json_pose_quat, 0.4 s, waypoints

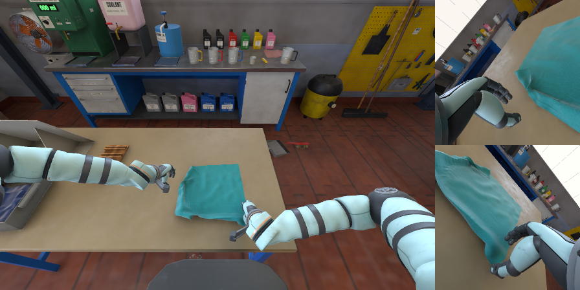R 317 -105 868, 0 0 -100, 100 1 0, 52, tips 13 7 104, 18 72 105, 4 72 106. L 453 200 907, 0 0 -100, -97 24 0, 31, tips 12 -18 104, 18 -61 105, 3 -61 105. Base. Head 0 45. Camera 86 1 1503, 69 0 -72, 0 -100 0
{"right": {"position": [0.317, -0.105, 0.868], "rotation": [0.001, 0.705, 0.709, 0.000], "gripper": 0.052, "thumb": [0.013, 0.007, 0.104], "index": [0.018, 0.072, 0.105], "middle": [0.004, 0.072, 0.106]}, "left": {"position": [0.453, 0.200, 0.907], "rotation": [0.000, -0.617, 0.787, -0.003], "gripper": 0.031, "thumb": [0.012, -0.018, 0.104], "index": [0.018, -0.061, 0.105], "middle": [0.003, -0.061, 0.105]}, "base": [0.000, 0.000, 0.000], "head": [0.001, 0.785]}

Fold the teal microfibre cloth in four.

{"right": {"position": [0.328, -0.104, 0.893], "rotation": [0.000, 0.705, 0.709, 0.000], "gripper": 0.050, "thumb": [0.013, 0.008, 0.104], "index": [0.018, 0.071, 0.105], "middle": [0.003, 0.071, 0.106]}, "left": {"position": [0.448, 0.190, 0.911], "rotation": [0.000, -0.642, 0.767, -0.003], "gripper": 0.036, "thumb": [0.012, -0.015, 0.104], "index": [0.018, -0.063, 0.105], "middle": [0.003, -0.063, 0.105]}}
